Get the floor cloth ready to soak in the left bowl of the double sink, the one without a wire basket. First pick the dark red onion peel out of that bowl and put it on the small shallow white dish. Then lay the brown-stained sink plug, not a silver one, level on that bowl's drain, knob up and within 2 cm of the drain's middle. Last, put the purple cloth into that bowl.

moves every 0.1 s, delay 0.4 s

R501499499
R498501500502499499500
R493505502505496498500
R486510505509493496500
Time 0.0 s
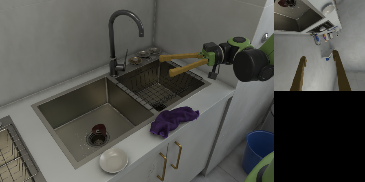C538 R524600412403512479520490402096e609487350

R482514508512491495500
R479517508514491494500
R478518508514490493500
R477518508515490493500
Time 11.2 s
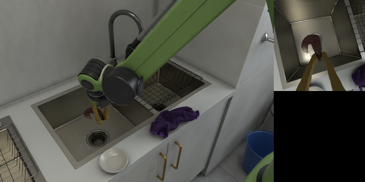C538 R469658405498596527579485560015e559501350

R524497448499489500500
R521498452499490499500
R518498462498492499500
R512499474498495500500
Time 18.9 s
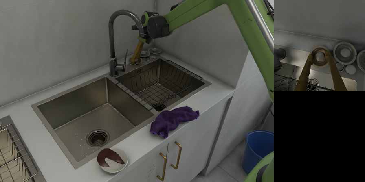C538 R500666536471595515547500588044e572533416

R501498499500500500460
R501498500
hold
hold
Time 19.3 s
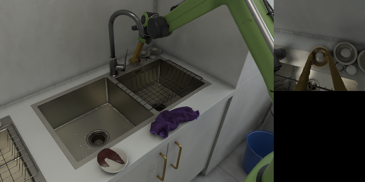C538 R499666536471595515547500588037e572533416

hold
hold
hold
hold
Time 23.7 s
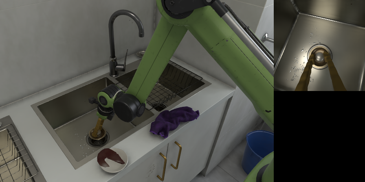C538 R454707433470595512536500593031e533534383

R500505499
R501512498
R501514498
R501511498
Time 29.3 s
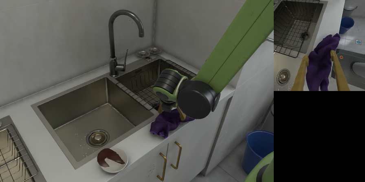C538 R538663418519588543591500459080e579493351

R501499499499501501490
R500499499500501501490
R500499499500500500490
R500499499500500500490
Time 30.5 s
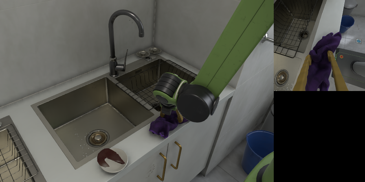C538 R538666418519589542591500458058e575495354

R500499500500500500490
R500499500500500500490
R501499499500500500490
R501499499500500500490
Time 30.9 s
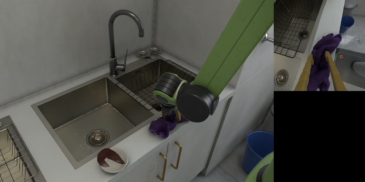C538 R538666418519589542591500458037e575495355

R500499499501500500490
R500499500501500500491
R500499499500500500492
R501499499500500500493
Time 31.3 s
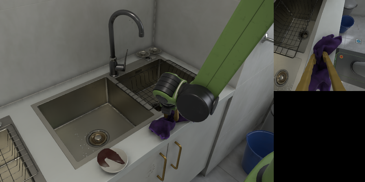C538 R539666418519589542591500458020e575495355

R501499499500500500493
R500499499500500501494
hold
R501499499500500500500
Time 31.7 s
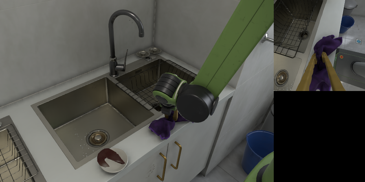C538 R538666418520589542591500458013e574495355

hold
hold
hold
hold
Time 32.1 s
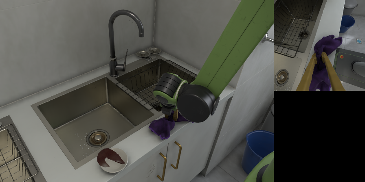C538 R538666418519589542591500459013e575495354

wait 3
R498487500500498500500
R496474501500495500500
R494460501500492501500
R490454502501490501500
R483450504501487500500
R474451506501484500500
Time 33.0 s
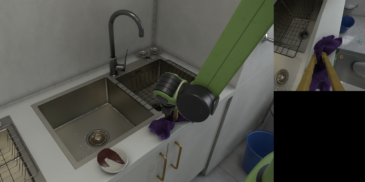C538 R538666418519589542591500459013e576494353

R462459509501481501500
R454470511501481501500
R447483513501481501500
R444492514500481501500
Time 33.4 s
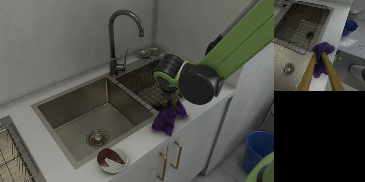C538 R534647419514589543596499472013e596487340

R444498513500482501500
R443501513500483501500
R442501513500484501500
R444502513500484501500
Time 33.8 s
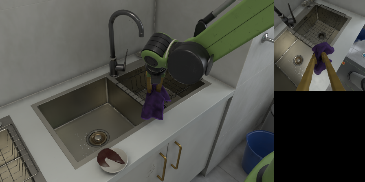C538 R516634424503589545600499497012e601486336

R444505513500484501500
R444509513500484501500
R448515513500484501500
R451523512500483501500
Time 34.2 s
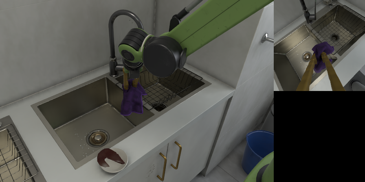C538 R492634430492589544598499520012e588489343

R456532511500484501500
R462538510500485501500
R470545509499485501500
R478549508499486501500
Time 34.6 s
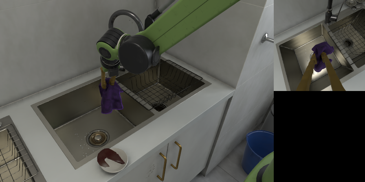C538 R469638436483590541591498540012e574494351

R484552506500487501500
R488554505500488500500
R491554504499489500500
R492554504499489500500
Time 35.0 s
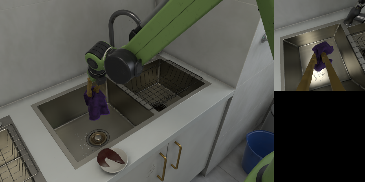C538 R454652440476590537582499557012e557505362

R492553504499489499500
R492550504499490499500
R494539503500492500500
R496528502500494500540
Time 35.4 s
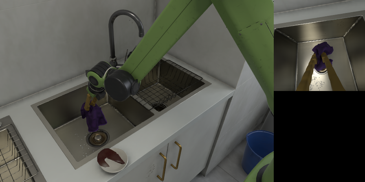C538 R447677443468590531570500572012e543518372

R499513500500497499540
R500504499499499500540
R500499499500499500540
R500498500500499500540
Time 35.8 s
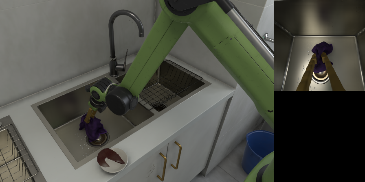C538 R443698445464590526559500580012e533533382

R500499499500500500535
hold
hold
hold
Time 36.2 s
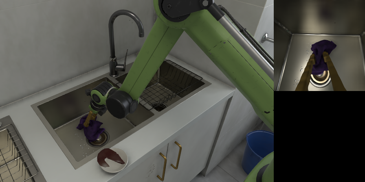C538 R443702445464590525557500582030e531536383

hold
hold
hold
R503489498
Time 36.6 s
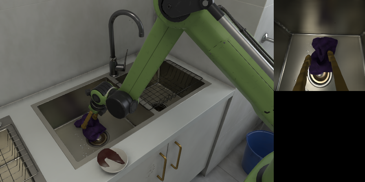C538 R443702445464590525557500582065e531536383

R507478495
R511465491
R513458489
R514453489
R515451489
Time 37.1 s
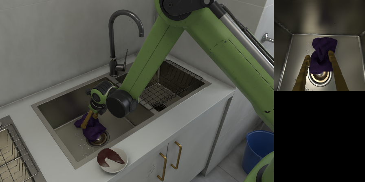C538 R444700445464590525557500582065e532535383

R515452488
R516451488
R516450488
R515451489
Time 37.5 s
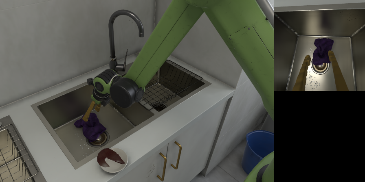C538 R449682441464590525557500582065e541522376

R514454489
R513459490
R510468492
R507478495
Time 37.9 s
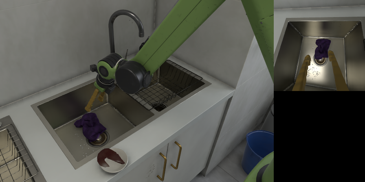C538 R456662436464590525557500582065e555507367

R503489498
hold
hold
hold
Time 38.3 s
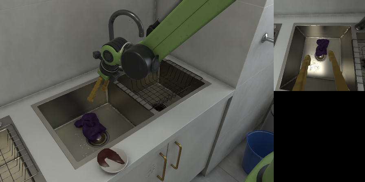C538 R461647432464590525557500582065e568498358

hold
hold
hold
hold
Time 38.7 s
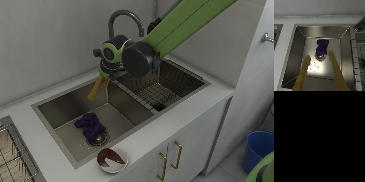C538 R461646432464590525557500582065e571497356

hold
hold
hold
hold
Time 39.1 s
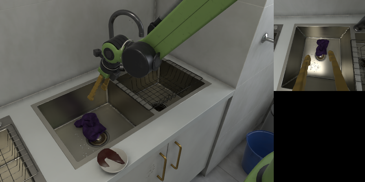C538 R461646432464590525557500582065e571497356

hold
hold
hold
hold
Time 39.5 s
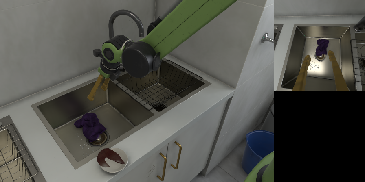C538 R461646432464590525557500582065e571497356

done
